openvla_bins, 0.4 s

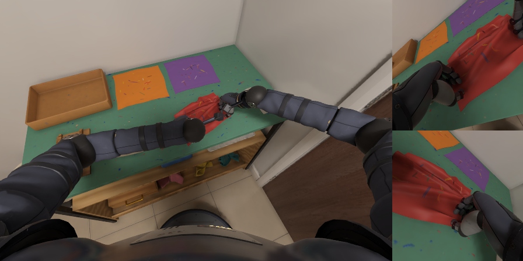R 129 -78 766, -5 54 84, -47 -75 46, 16, tips 16 35 122, 21 63 124, 4 70 125, -12 64 121, -28 66 109. L -36 12 710, 4 50 86, 47 76 -46, 18, tips 16 -34 122, 21 -63 124, 4 -71 124, -12 -65 121, -28 -67 109. Base. Head 0 58. Camera 1404, 0 -53 -85

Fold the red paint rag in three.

128 128 128 129 128 128 26 128 129 128 128 126 128 128 126 128 128 125 128 128 126 128 128 127 127 129 128 128 47 128 124 128 128 130 128 128 128 128 128 128 128 128 128 128 128 128 128 128 128
